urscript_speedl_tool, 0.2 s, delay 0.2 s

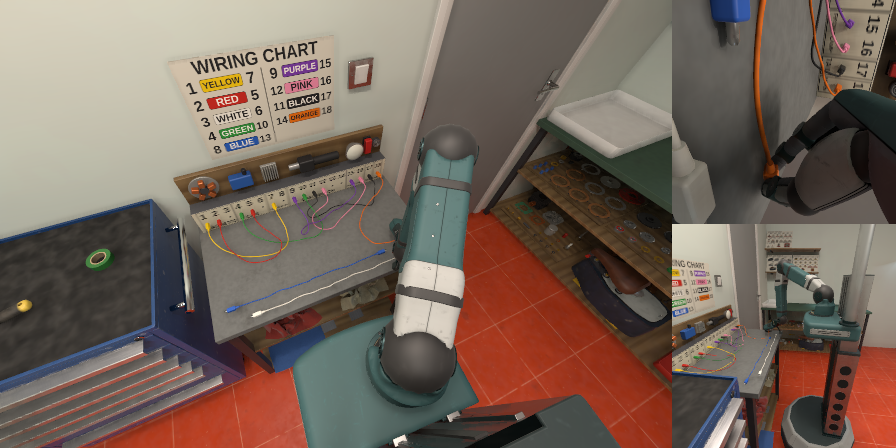R 268 813 579, 65 65 40, -52 -1 86, 0, tips 14 37 124, 19 58 126, 6 44 69. Base. Camera 828, 0 80 60, 100 0 0

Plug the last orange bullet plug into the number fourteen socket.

speedl(in_tool([-0.040, -0.001, -0.035, 0.00, 0.00, 0.00]), a=5)
rq_move(255)
set_thumb([0.010, -0.002, 0.001])
set_index([0.000, 0.000, 0.000])
set_middle([0.000, 0.000, -0.007])
set_base([0.000, 0.000, 0.00])
